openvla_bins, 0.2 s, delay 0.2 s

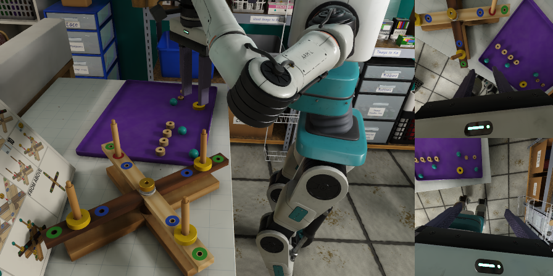R 156 -456 1049, -3 82 57, 30 -54 79, 128. L -29 -103 783, -3 82 57, -64 -45 62, 51. Base. Camera 568, 3 -82 -57

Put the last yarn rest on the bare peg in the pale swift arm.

128 128 128 128 128 128 255 128 111 162 128 139 134 103 128 128 128
